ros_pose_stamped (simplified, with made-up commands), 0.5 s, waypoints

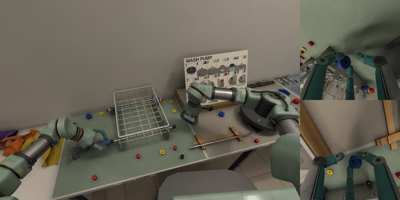R 549 -77 916, 11 -8 -99, -72 68 -14, 37, tips 0 -25 147, 23 13 147, -23 13 147. L 432 412 907, 19 -44 -88, -9 88 -46, 34, tips 0 25 147, 22 -12 147, -22 -13 146. Base. Camera 42 176 1571, 72 -3 -69, -6 -100 -2
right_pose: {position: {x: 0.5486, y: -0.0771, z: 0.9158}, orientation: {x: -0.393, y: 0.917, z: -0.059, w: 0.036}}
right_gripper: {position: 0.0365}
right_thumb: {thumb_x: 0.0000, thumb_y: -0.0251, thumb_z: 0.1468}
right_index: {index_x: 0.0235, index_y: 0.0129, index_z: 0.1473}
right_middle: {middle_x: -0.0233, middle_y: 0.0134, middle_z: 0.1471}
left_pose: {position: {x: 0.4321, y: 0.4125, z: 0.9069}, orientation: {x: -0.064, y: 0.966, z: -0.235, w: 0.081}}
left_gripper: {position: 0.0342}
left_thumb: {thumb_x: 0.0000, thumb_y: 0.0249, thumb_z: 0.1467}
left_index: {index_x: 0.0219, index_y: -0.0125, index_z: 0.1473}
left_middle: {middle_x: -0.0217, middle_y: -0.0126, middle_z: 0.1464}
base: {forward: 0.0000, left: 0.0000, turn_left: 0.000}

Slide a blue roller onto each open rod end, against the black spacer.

right_pose: {position: {x: 0.5188, y: -0.0240, z: 0.9198}, orientation: {x: -0.112, y: 0.988, z: 0.109, w: -0.012}}
right_gripper: {position: 0.0209}
right_thumb: {thumb_x: 0.0000, thumb_y: -0.0246, thumb_z: 0.1470}
right_index: {index_x: 0.0155, index_y: 0.0113, index_z: 0.1444}
right_middle: {middle_x: -0.0159, middle_y: 0.0111, middle_z: 0.1450}
left_pose: {position: {x: 0.4318, y: 0.4120, z: 0.9071}, orientation: {x: -0.064, y: 0.967, z: -0.235, w: 0.081}}
left_gripper: {position: 0.0196}
left_thumb: {thumb_x: 0.0000, thumb_y: 0.0249, thumb_z: 0.1463}
left_index: {index_x: 0.0111, index_y: -0.0105, index_z: 0.1441}
left_middle: {middle_x: -0.0117, middle_y: -0.0115, middle_z: 0.1434}
